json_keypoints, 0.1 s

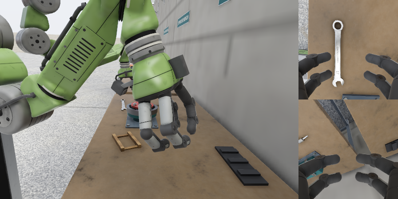R 547 -351 198, 40 -14 -91, 48 87 8, 25, tips 18 -21 131, 18 21 130, -18 20 131, -18 -20 131. L 409 502 89, 9 8 -99, 99 14 10, 59, tips 18 37 138, 18 -38 138, -18 -38 138, -18 38 138. Base. Camera 470 -633 346, 7 96 -26, 100 -6 5
{"right": {"points": [498.6, -335.1, 306.3, 535.9, -371.0, 195.8, 557.6, -331.6, 199.5], "thumb": [18.0, -20.6, 130.6], "index": [18.4, 20.6, 130.5], "middle": [-18.4, 19.9, 130.6], "ring": [-18.4, -20.0, 130.6]}, "left": {"points": [398.4, 493.1, 208.4, 448.3, 507.6, 93.3, 370.6, 496.9, 85.2], "thumb": [17.9, 37.1, 137.8], "index": [18.4, -37.7, 138.1], "middle": [-18.4, -37.8, 138.2], "ring": [-18.4, 37.8, 138.0]}, "base": [0.0, 0.0, 0.000]}

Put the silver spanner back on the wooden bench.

{"right": {"points": [498.9, -334.9, 306.3, 536.2, -370.7, 195.7, 558.0, -331.2, 199.5], "thumb": [18.0, -20.5, 130.6], "index": [18.4, 21.2, 130.4], "middle": [-18.4, 20.1, 130.7], "ring": [-18.4, -20.2, 130.4]}, "left": {"points": [408.1, 501.4, 250.1, 465.1, 523.0, 139.3, 387.4, 513.0, 125.9], "thumb": [18.0, 37.5, 138.5], "index": [18.4, -38.0, 138.5], "middle": [-18.4, -38.1, 138.6], "ring": [-18.4, 38.1, 138.3]}, "base": [0.0, 0.0, -0.001]}
